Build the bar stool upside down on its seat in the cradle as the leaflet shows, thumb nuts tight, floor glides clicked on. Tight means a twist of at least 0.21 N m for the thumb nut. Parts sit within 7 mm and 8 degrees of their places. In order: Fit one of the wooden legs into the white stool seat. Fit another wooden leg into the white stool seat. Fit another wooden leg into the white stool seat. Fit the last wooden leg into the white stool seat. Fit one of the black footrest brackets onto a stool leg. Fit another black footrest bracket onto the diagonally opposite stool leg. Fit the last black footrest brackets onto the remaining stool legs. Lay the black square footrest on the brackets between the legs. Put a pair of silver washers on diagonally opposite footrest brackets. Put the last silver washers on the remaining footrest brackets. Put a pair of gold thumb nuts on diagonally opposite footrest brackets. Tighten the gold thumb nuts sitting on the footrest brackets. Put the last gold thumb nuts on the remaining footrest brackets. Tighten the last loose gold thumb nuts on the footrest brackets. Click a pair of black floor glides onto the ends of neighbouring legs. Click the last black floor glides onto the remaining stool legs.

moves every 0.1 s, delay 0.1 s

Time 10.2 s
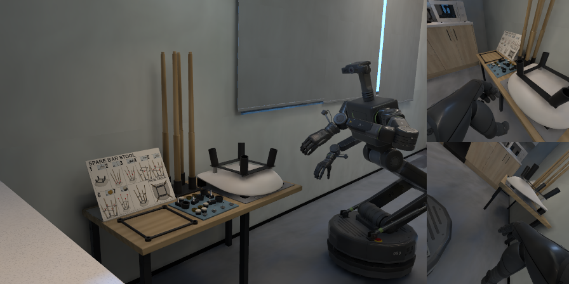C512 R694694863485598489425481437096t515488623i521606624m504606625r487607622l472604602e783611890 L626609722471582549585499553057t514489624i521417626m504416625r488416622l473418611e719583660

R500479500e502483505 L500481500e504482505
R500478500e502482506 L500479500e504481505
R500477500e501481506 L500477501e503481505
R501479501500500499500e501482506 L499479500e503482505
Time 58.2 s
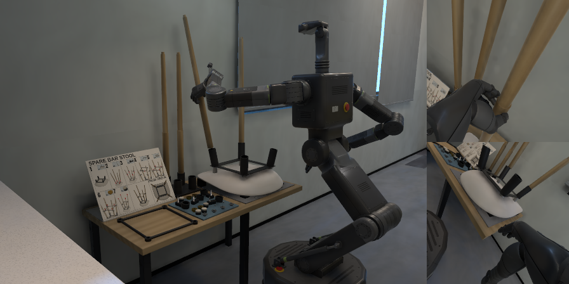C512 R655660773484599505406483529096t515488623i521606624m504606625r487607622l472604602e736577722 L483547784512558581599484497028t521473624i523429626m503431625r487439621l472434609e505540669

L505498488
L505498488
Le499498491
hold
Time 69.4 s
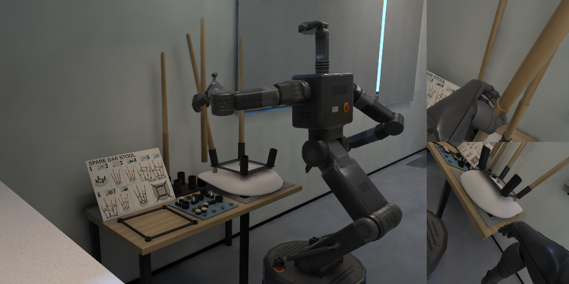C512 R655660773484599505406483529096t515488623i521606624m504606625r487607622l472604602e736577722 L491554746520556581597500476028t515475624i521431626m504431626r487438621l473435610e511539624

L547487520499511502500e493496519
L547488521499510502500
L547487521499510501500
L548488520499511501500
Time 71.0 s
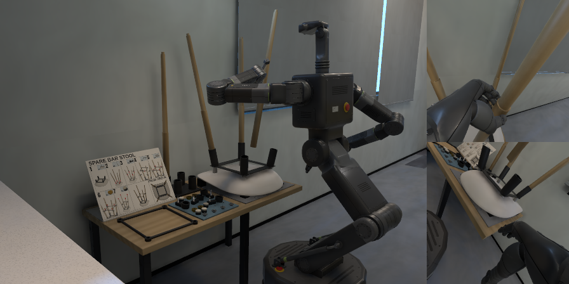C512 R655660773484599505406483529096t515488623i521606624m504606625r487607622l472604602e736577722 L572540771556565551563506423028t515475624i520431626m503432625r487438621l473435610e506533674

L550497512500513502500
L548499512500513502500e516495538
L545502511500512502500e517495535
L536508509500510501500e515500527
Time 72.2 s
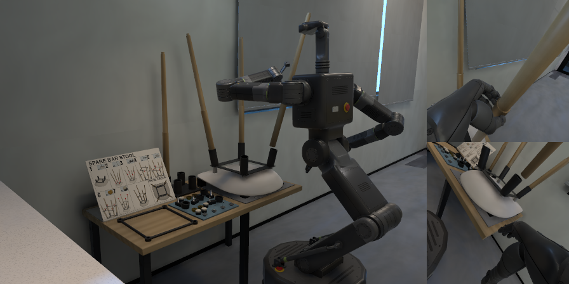C512 R655660773484599505406483529096t515488623i521606624m504606625r487607622l472604602e736577722 L605544778565568533538508408028t512475624i521432626m505431625r488437622l473435610e517532700

L498498499
hold
Lt508458481r500504499
hold
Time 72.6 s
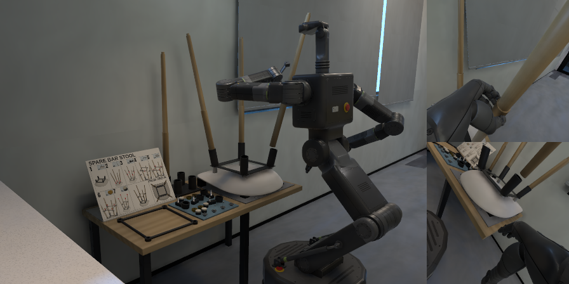C512 R655660774484599505406483529096t515488623i521606624m504606625r487607622l472604602e736577722 L605543778565568533539508408028t513475624i521432626m505432625r488437622l473435610e517532700

hold
L498499500m500514494r500502499
L498499500499500500500r500501500
hold
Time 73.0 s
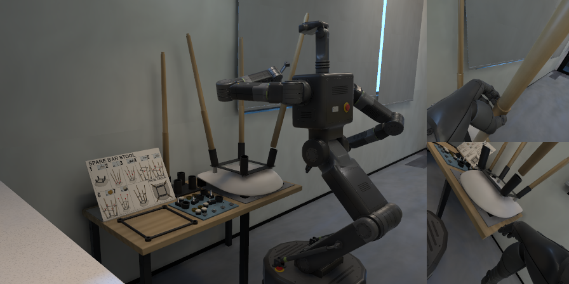C512 R655660774484599505406483529096t515488623i521606624m504606625r487607622l472604602e736577722 L605543778565568533538508408028t515475624i520432626m504432625r487438621l473435610e517532700

L498500500499499499500
L498500500499499498500
L498500499r500499500
L498500499499500499500
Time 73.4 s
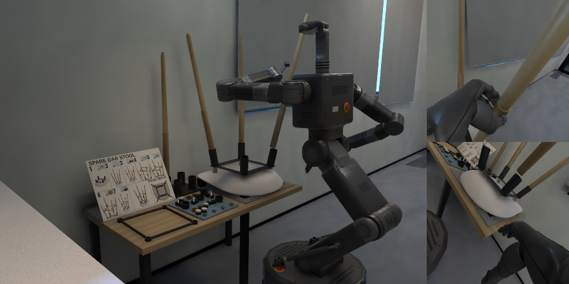C512 R655660774484599505406483529096t515488623i521606624m504606625r487607622l472604602e736577722 L605544779565568533539506408028t515475624i520432626m504432625r487438622l473435610e517532700

L499500499499500499500
L499500500499500499500r501504498
L499500500499500499500
L498500500499500499500r501506498
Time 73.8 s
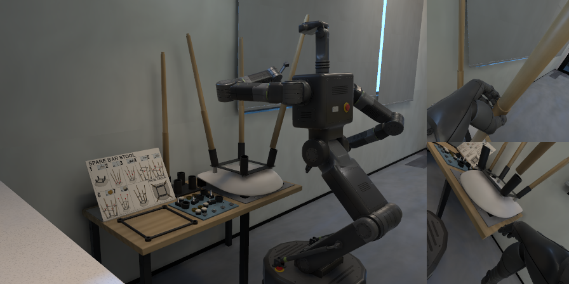C512 R655660774484599505406483529096t515488623i521606624m504606625r487607622l472604602e736577722 L605544778566568532539505408028t514475624i520432626m504432625r487437622l473435610e517533700

Lr500504499
hold
L498498499500500499500
hold
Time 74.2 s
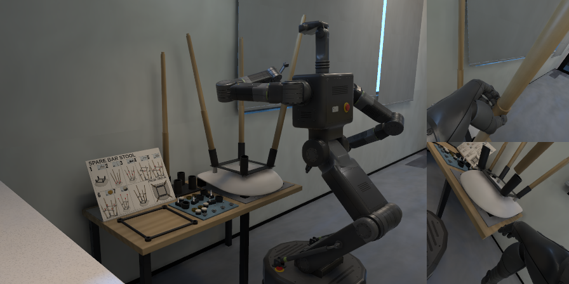C512 R655660774484599505406483529096t515488623i521606624m504606625r487607622l472604602e736577722 L605545778567568531539504408028t515475624i520432626m504432624r488439621l473435610e517533700

hold
L499499500
hold
hold
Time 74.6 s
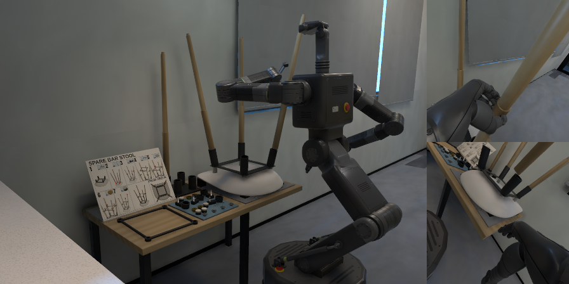C512 R655660774484599505406483529096t515488623i521606624m504606625r487607622l472604602e736577722 L604545778567567531540503408028t515475624i520432626m504432624r487439621l473435610e517533699

L498498500501500500500
L498498499502500500500
L499499499502500500500
L499499499502500500500t504458481m501513495r500502499
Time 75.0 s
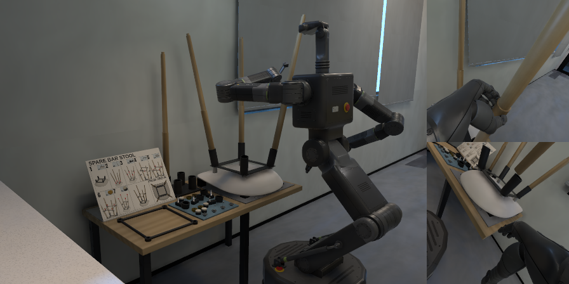C512 R655660774484599505406483529096t515488623i521606624m504606625r487607622l472604602e736577722 L604545779567567532540504408028t515475624i520432626m504432624r487439621l473435610e517534699

L499499500502501500500
L499499500502501500500
L499499500502500500500
L498499499502500500500
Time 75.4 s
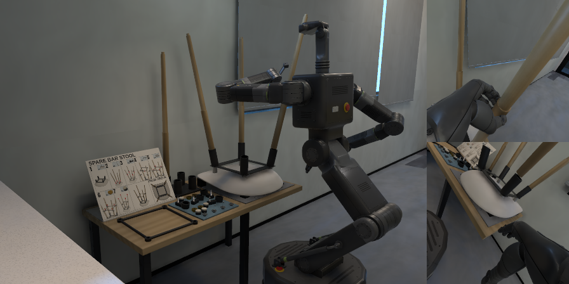C512 R655660774484599505406483529096t515488623i521606624m504606625r487607622l472604602e736577722 L605545779567566533539507408028t514475624i520432626m504432625r487438621l473435610e517535699

hold
L498499499501500500500
hold
hold
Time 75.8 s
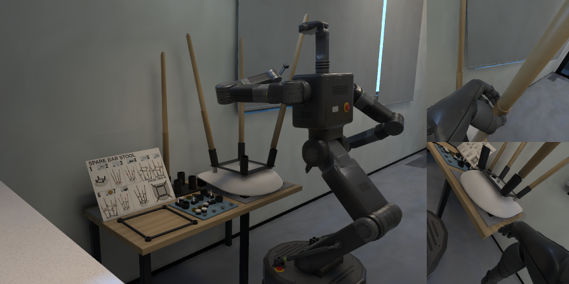C512 R655660774484599505406483529096t515488623i521606624m504606625r487607622l472604602e736577722 L605545778567566535539509408028t514475624i520432626m504432625r487438621l473435610e516535699

hold
L501499497
L503500495
hold
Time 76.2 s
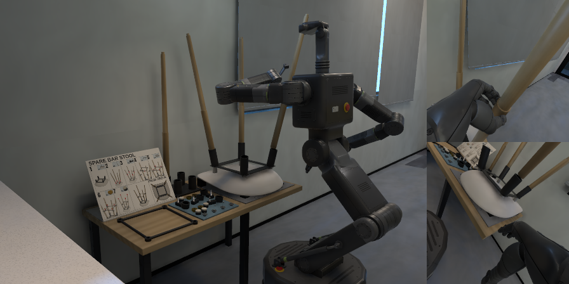C512 R655660774484599505406483529096t515488623i521606624m504606625r487607622l472604602e736577722 L605545778567566535539509408028t514475624i520432626m504432625r487438621l473435610e516536699

L500499498
hold
hold
hold
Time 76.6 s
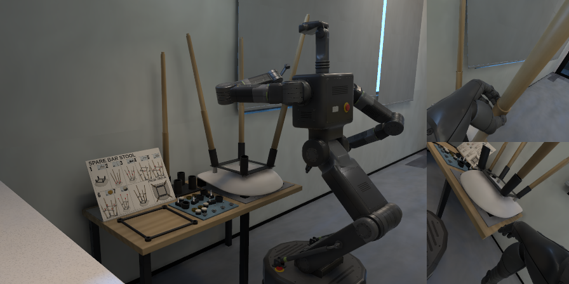C512 R655660774484599505406483529096t515488623i521606624m504606625r487607622l472604602e736577722 L606546777567566535539509408028t514475624i520432626m504432625r487438621l473435610e517536699

L498502499
L498504499
L498506499
L497505500
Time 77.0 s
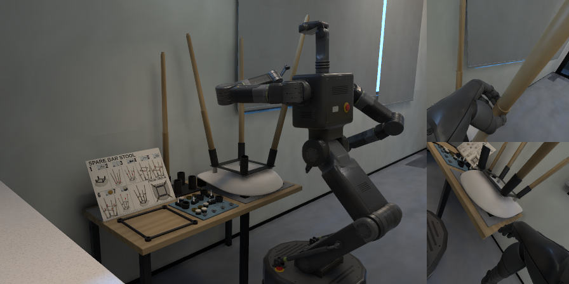C512 R655660774484599505406483529096t515488623i521606624m504606625r487607622l472604602e736577722 L606547777567566535539509408028t514475624i520432626m504432625r487438621l473435610e517537699

hold
hold
hold
L495500502500500498500
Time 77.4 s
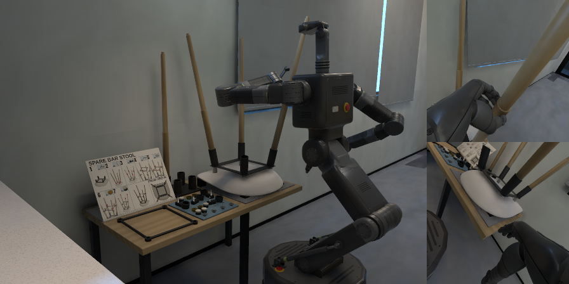C512 R655660774484599505406483529096t515488623i521606624m504606625r487607622l472604602e736577722 L605548777567566535539509408028t514475624i520432626m504432625r487438621l473435610e516538698

L492502504499500497500
L492505503
L496506501
L498504499
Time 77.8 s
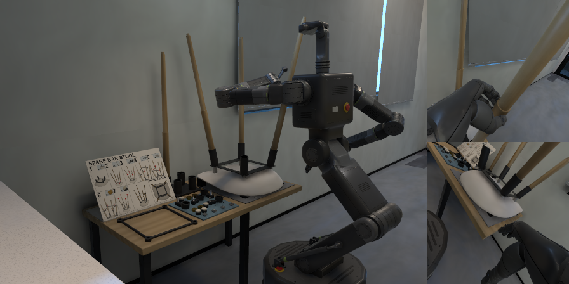C512 R655660774484599505406483529096t515488623i521606624m504606625r487607622l472604602e736577722 L603550778568565534539507408028t514475624i520432626m504432625r487438621l473435610e516540697

Le499498499
hold
hold
hold
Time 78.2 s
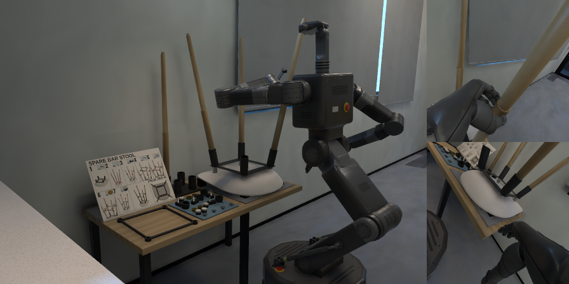C512 R655660774484599505406483529096t515488623i521606624m504606625r487607622l472604602e736578722 L603551778568565534539507408028t514475624i520432626m504432625r487438621l473435610e515540696

L497509500
L495519500500500500500t507458481i500526489
L493528500
L492530500e499520491
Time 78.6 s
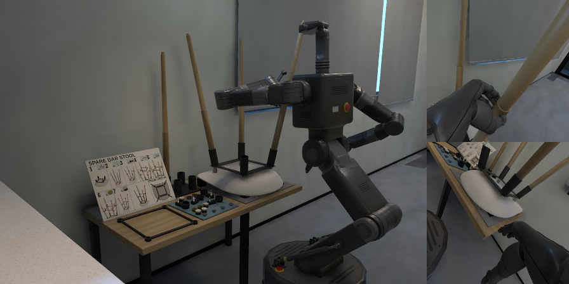C512 R655660774484599505406483529096t515488623i521606624m504606625r487607622l472604602e736578722 L603555778568565534539507408028t514475624i521432626m504432625r487438621l473435610e515543695

L492530500e499519490
L494526500e500517491
L495518500
L496513500
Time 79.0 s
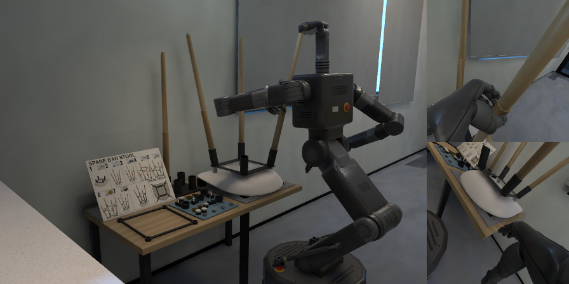C512 R655660773484599505406483529096t515488623i521606624m504606625r487607622l472604602e736577722 L600567778568565534539507408028t516475624i522432625m505432624r487438621l473435610e515551692

L497507500
hold
hold
L499501500t503467488i498520493m500509497r500501500
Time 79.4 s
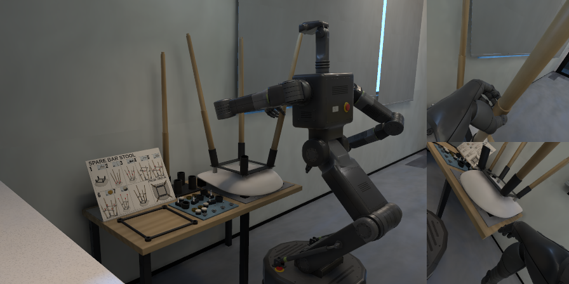C512 R655660773484599505406483529096t515488623i521606624m504606625r487607622l472604602e736577722 L600570778568565534539508408028t516475624i522432625m505432624r487439621l473435610e515553690

Lt501488497i499507498m500503499
Lt500501500i500499500m500499500r500499500l500499500
Lt500501500m500499500r500498500l500498500
Lt500501500i500499500m500498500r500497500l500497500
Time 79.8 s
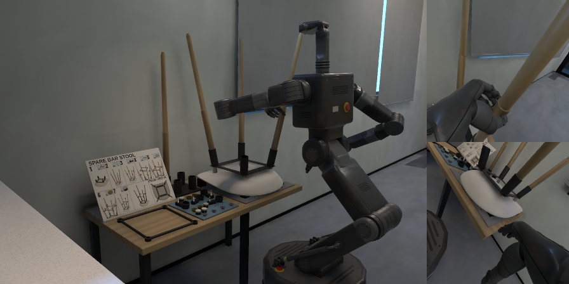C512 R655660773484599505406483529096t515488623i521606624m504606625r487607622l472604602e736577722 L600570778568565534539508408031t516477624i522431625m505431625r487439621l473435610e515553690

Lt500501500i500498500m500498500r500497500l500497500
Lt500506499i500494500m500495500r500493500l500493500
Lt499511499i500489500m500489500r500485501l500487500
Lt499512500i499488500m499487501r500483501l500485500
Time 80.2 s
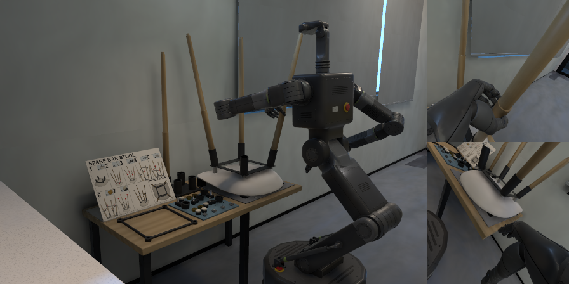C512 R655660774484599505406483529096t515488623i521606624m504606625r487607622l472604602e736577722 L600571778568565534539507408037t516480624i522427625m505428625r487434621l472430610e515554690

Lt499507501i499493500m499491501
Lt500502500i499498500m499497500r500494500l500494499
Lt500499500
L497498499l500499500
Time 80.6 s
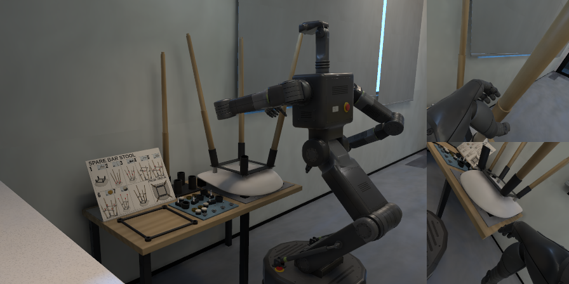C512 R655660773484599505406483529096t515488623i521606624m504606625r487607622l472604602e736577722 L600571778568565534539507408060t515491625i521417625m504416625r487417622l472415609e515554690

L486493494
L473487489
L462485485500498500500
L456487483500495499500e483482461
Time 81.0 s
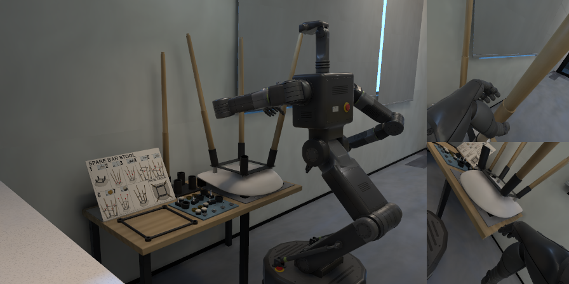C512 R655660774484599505406483529096t515488623i521606624m504606625r487607622l472604602e736577722 L595568776568565534539507408058t515490624i521417625m504417625r487416622l472414609e512551686

L449494484500491499500
L445503486500487498500
L443508488500484498500
L443511489500483498500
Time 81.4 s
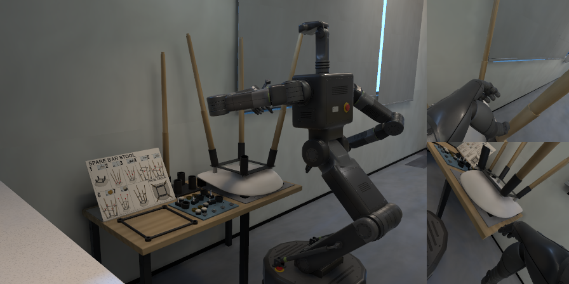C512 R655660773484599505406483529096t515488623i521606624m504606625r487607622l472604602e736578722 L575566770564564542550507414058t515490624i521417625m504416625r487416622l472414609e506547668

L443512489500482498500e499504461
L444513489501482497500e501503464
L443513489501482498500
L443513490501483498500
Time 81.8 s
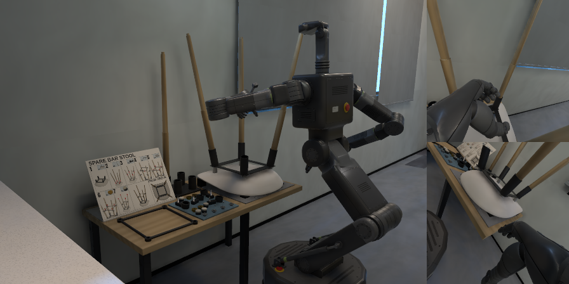C512 R655660773484599505406483529096t515488623i521606624m504606625r487607622l472604602e736578722 L552570766554562557570505428058t515490624i521417625m504416625r487416622l472414609e506549652

L444512490501483498500
L444513489501484498500
L444512488500484499500
L443512488500484499500e504498482
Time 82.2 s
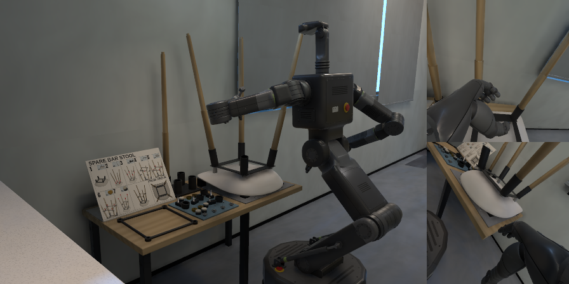C512 R655660773484599505406483529096t515488623i521606624m504606625r487607622l472604602e736578722 L529575762541559569584504447058t515490624i521417625m504416625r487416622l472414609e507551641

L444512488501485499500e504498485
L444511487502485499500e504499487
L444512486501485499500
L445511486501484499500
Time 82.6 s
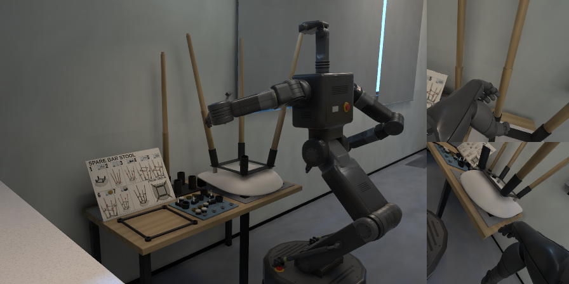C512 R655660773484599505406483529096t515488623i521606624m504606625r487607622l472604602e736577722 L505580757526558577594503466058t515490624i521417625m504416625r487416622l472414609e509551634

L445512485502484499500
L446511485502484499500
L446511484502483499500e501504499
L447511484502482499500e500505502
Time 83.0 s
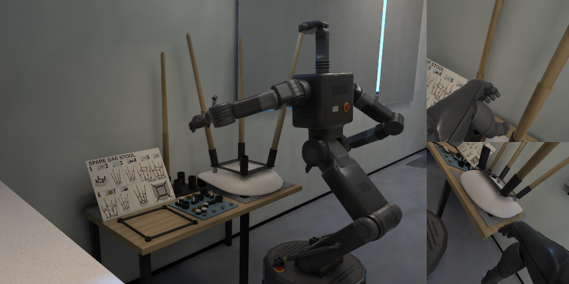C512 R655660773484599505406483529096t515488623i521606624m504606625r487607622l472604602e736577722 L482585751510556583599502487058t515490624i521417625m504416625r487416622l472414609e510553631

L446511484502482500500e500507505
L446512485502482500500e501511508
L446512487503482500500e500511513
L448513491503483499500
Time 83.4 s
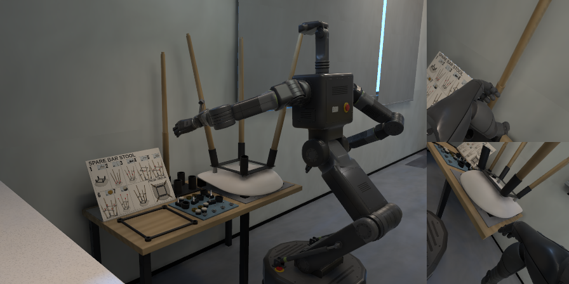C512 R655660773484599505406483529096t515488623i521606624m504606625r487607622l472604602e736577722 L459589744489553584599501512058t515490624i521417625m504416625r487416622l472414609e511555633

L454512500502486500500
L464512507501490500500
L480507508501494500500
hold
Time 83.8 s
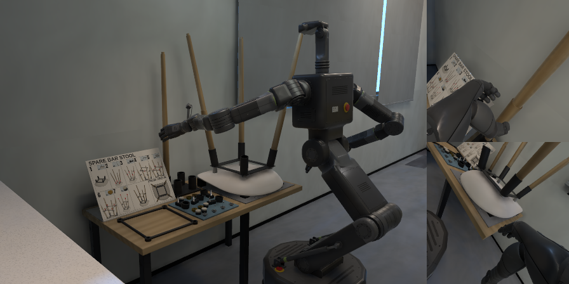C512 R655660773484599505406483529096t515488623i521606624m504606625r487607622l472604602e736577722 L440594743474550582595500531058t515490624i521417625m504416625r487416622l472414609e510560642

hold
hold
hold
L500500502
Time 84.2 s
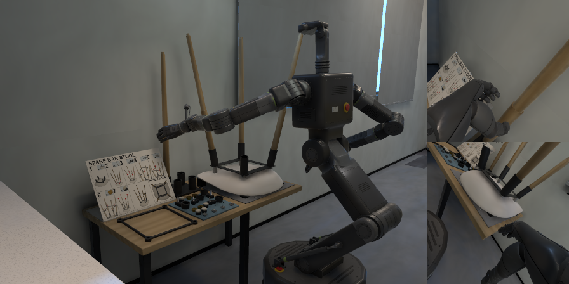C512 R655660773484599505406483529096t515488623i521606624m504606625r487607622l472604602e736577722 L438595744472550582594499533058t515490624i521417625m504416625r487416622l472414609e510561644

L499500503t500497500i500503500m500503500r500503500l500502500
L497502509t500495500i500502500m500501500r500504500l500504500
L495504515t501482498i500509499m500504499
L493505520t500498500i500502500m500501500
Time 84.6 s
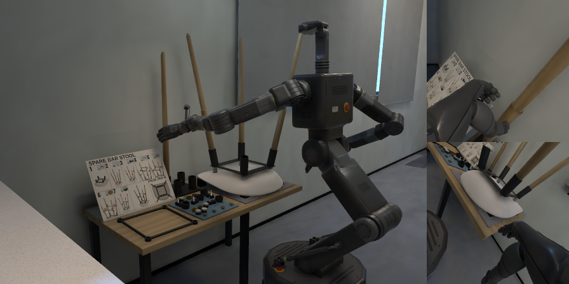C512 R655660773484599505406483529096t515488623i521606624m504606625r487607622l472604602e736577722 L438595745472550582594500533054t515487624i521419625m504418625r487419622l472417609e510562645

L492505521t501488498i500508499m500506500
L493505521t499507501i500497501m500501501
L494505519i500497500e500500523
L496503512
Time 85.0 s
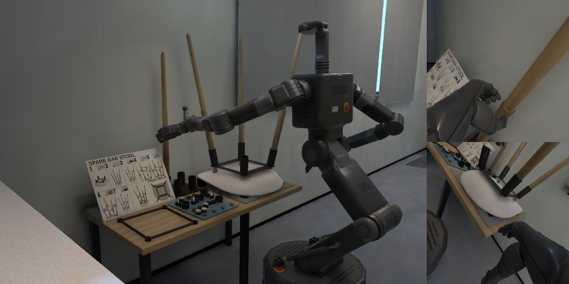C512 R655660773484599505406483529096t515488623i521606624m504606625r487607622l472604602e736577722 L435597753472550582595499533039t516477624i521425625m504422625r487420622l472418609e510564655

hold
hold
Lt500496500i500503500m500503500r500503500l500502500
Lt500494500i500505500m500505500r500505500l500504500
